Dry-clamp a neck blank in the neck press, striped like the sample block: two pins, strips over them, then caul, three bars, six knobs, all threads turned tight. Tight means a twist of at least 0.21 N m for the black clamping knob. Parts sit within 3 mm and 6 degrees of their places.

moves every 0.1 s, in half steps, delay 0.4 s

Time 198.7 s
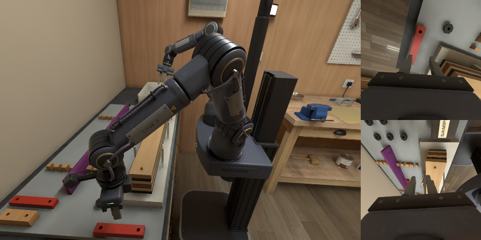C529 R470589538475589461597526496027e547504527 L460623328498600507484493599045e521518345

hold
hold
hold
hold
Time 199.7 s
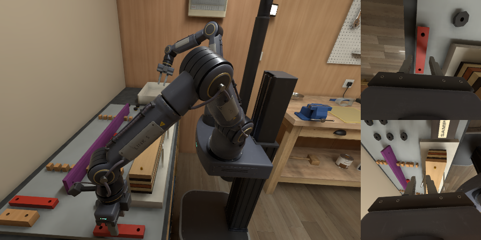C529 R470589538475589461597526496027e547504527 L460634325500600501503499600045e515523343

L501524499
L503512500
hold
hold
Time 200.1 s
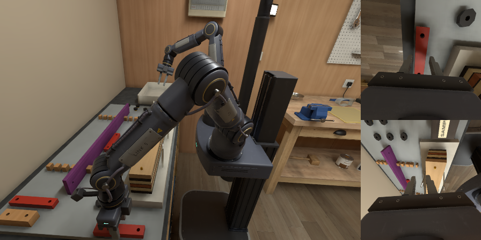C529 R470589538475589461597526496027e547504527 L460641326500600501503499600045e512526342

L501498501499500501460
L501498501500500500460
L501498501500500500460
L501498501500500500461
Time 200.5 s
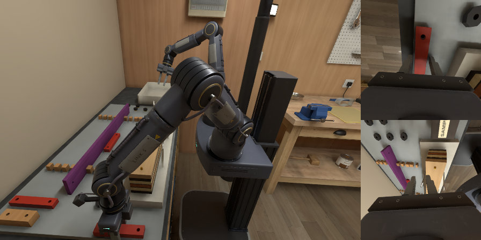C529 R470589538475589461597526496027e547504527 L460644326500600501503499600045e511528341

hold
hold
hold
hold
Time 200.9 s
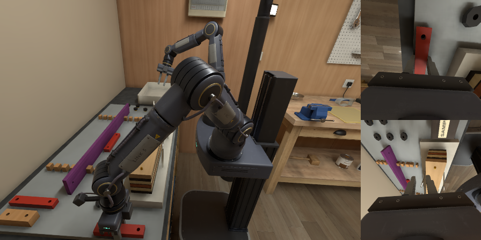C529 R470589538475589461597526496027e547504527 L460644326500600500503500600030e511528341

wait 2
L501472499
L503440500
L503410511
L507394524
L512398544
L514406567
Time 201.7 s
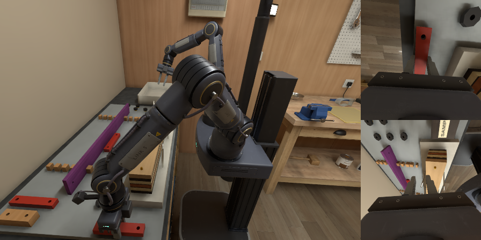C529 R469589538475589461597526496027e547504527 L460641326500600500503500600030e512527342

L517420584
L520434592
L522444601
L524452608
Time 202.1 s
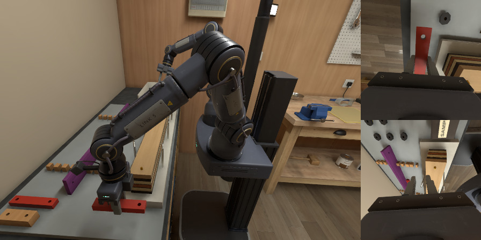C529 R470589538475589461597526496027e547504527 L461619333500600500503500600030e521516348

L522460606501502499500
L523466611
L522474609
L522482609
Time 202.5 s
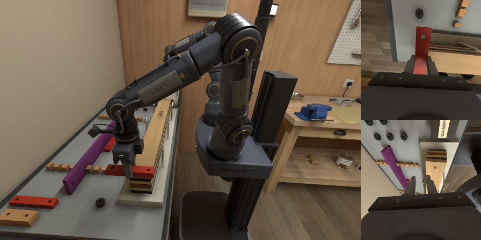C529 R470589538475589461597526496027e547504527 L466604357500600500503500600030e533506357

L520496592
L514508564
L509508533501500499500
hold
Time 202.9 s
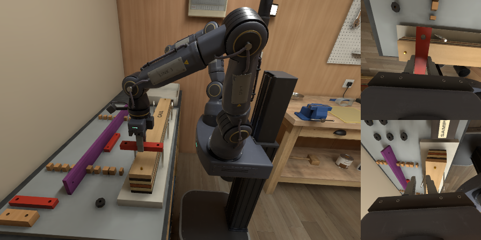C529 R470589538475589461597526496027e547504527 L470599378501600500503500600030e537504361

L501498499500500500500
hold
hold
hold
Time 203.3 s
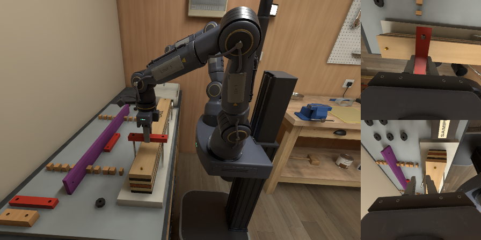C529 R469589538475589461597526496027e547504527 L472600390502600501503499600030e535503362

hold
L500504500
L499512501
L501516501
L503516500
L501510499
L501502499
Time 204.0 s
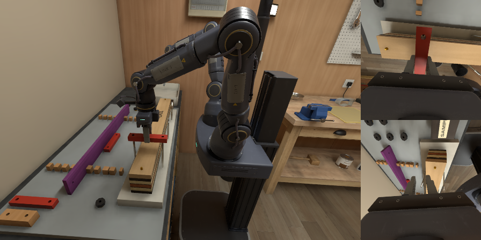C529 R470589538475589461597526496027e547504527 L472601390501600500503500600030e534503363

hold
hold
L503508500
L503520500
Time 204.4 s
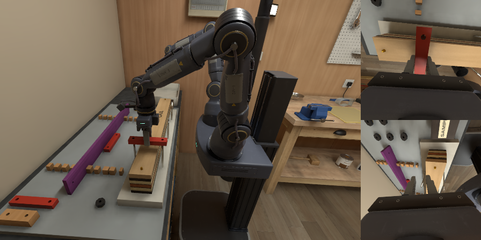C529 R470589538475589461597526496027e547504527 L472604390502600500503500600030e532504363

L501526499
L501526499
L501520499
L503514500500500500512
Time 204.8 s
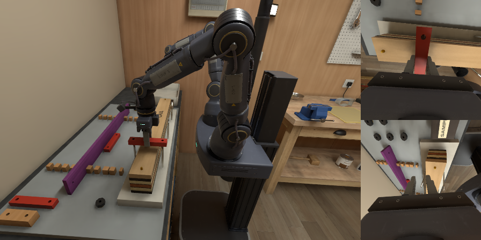C529 R470589538475589461597526496027e547504527 L472607390501600500503500600030e531504363

L503506500
hold
hold
L501500499
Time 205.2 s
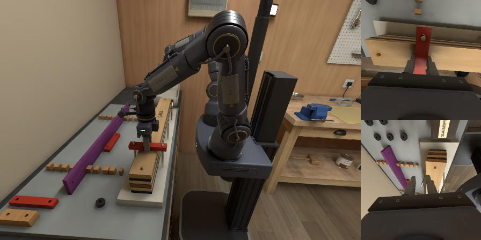C529 R470589538475589461597526496027e547504527 L472612390502600500503500600030e527506363

hold
hold
hold
L503480500
L497458497500500500503
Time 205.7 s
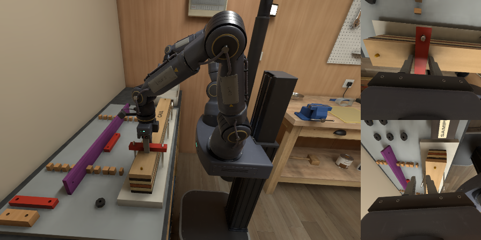C529 R470589538475589461597526496027e547504527 L472612390502600500504500600042e527506363

L475436485500500503500
L447430471500500506500
L419456459501500510500e478510488
L399490450500500514500e452522485
L393514447500500517500
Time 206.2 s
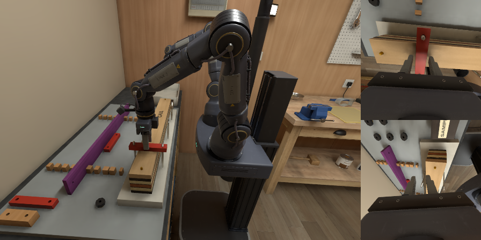C529 R470589538475589461597526496027e547504527 L469604389501600500504500600042e531504363

L392524446500500517500
L395532449501500518500
L395538449500500520500
L395542449500500520500
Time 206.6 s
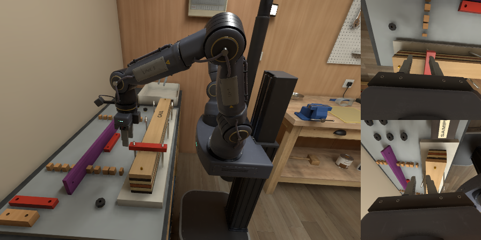C529 R469590538475589461597526496027e547504527 L452599380493600501504500600045e526507361

L396544450501500521500
L396546450501500521500
L399548450500500520500
L402552453498500518500
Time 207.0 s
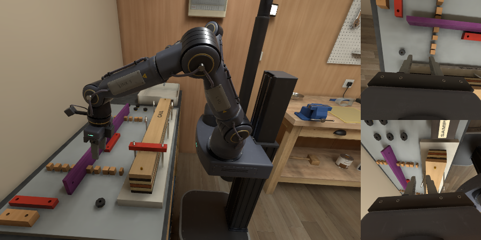C529 R470589538475589461597526496027e547504527 L428606369480598501504500600045e512515358

L403554454500500517500
L402558453501500516500
L407558456500500511500
L426554466500500508500
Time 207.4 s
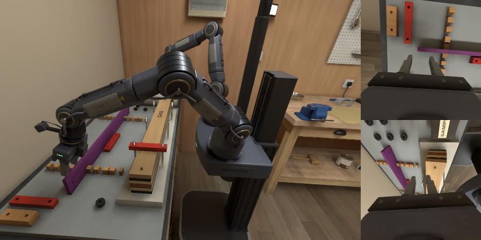C529 R469589538475589461597526496027e547504527 L406616359467594502504500600045e499528355

L449544476
L475526488
hold
hold
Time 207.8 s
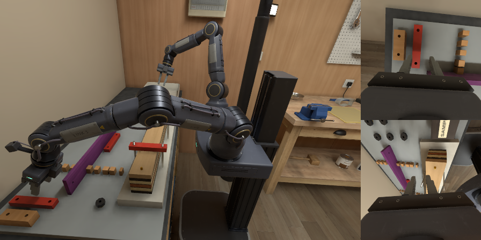C529 R469589538475589461597526496027e547504527 L385628349459591502504499600045e485549354

hold
hold
hold
hold
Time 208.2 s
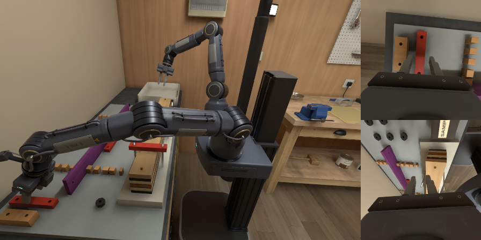C529 R470589538475589461597526496027e547504527 L380633347458591502504500600045e480560356

L499508499
L496520499
L494532500
L492538500
L493534498
L496526501
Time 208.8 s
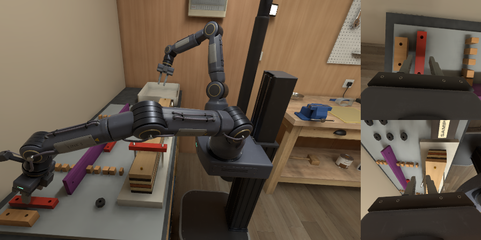C529 R470589538475589461597526496027e547504527 L380634347458591502504500600045e480561356

L500512500
hold
hold
L503498500500500500460
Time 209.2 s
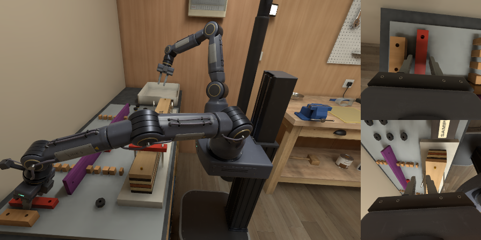C529 R469589538475589461597526496027e547504527 L377642347458591502504500600045e477570359

L503498500500500500460
L501498501500500500460
hold
hold
L503498500500500500468
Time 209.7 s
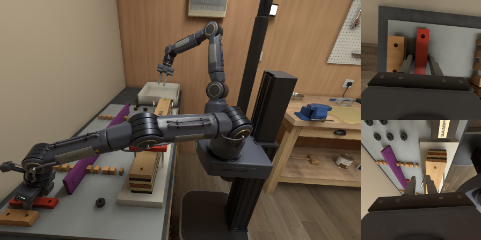C529 R470589538475589461597526496027e547504527 L377644347458591502504500600045e477571359

hold
hold
L503470500
L504438501
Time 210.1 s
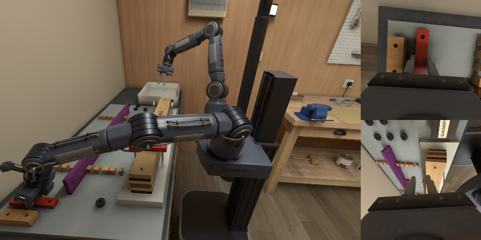C529 R470589538475589461597526496027e547504527 L377644347458591502504500600030e477571359

L506404503
L511390509
L529406527
L549442548e540408487
L561454560
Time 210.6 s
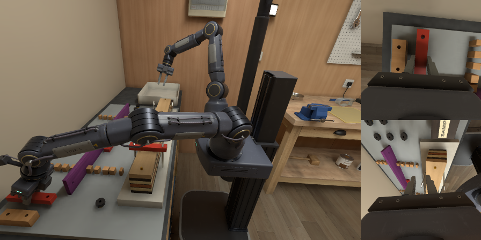C529 R469589538475589461597526496027e547504527 L377635347458591502504500600030e478567359

L572458572500500500500
L582462579
L586466584
L583472584
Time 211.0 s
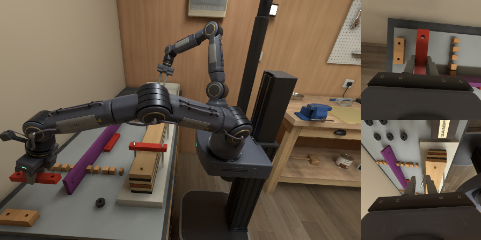C529 R470589538475589461597526496027e547504527 L386617356458591502504500600030e487543357

L583474584
L583476584
L586476586
L586478584500500497500
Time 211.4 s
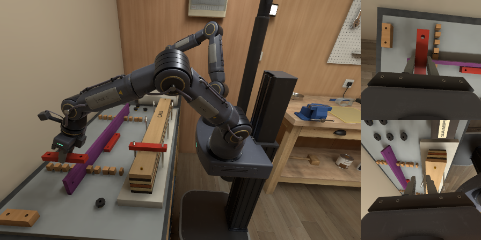C529 R470589538475589461597526496027e547504527 L402610372457590502504500600030e497527360

L585478585
L586480586
L585482582
L586482586
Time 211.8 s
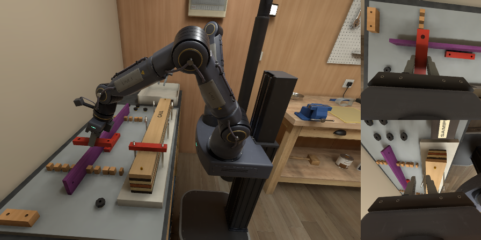C529 R470589538475589461597526496027e547504527 L420606390458591502504500600030e508514367

L585482585
L586484586
L585486582e521488519
L585490585
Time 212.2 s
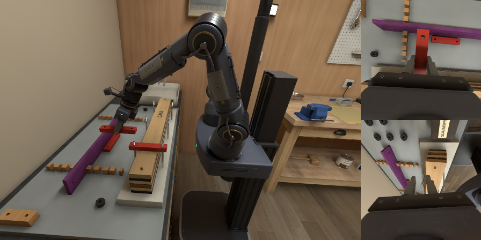C529 R470589538475589461597526496027e547504527 L439602409458591502503500600030e518506374

L586492586
L578496578
L565502562
L545506540
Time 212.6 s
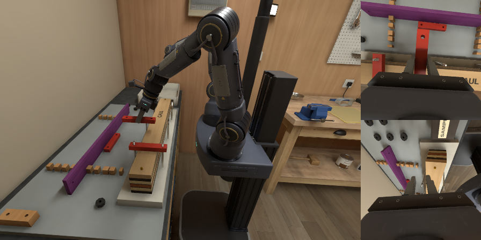C529 R470589538475589461597526496027e547504527 L460599430459591502503500600030e526501380

L522504520
hold
hold
hold
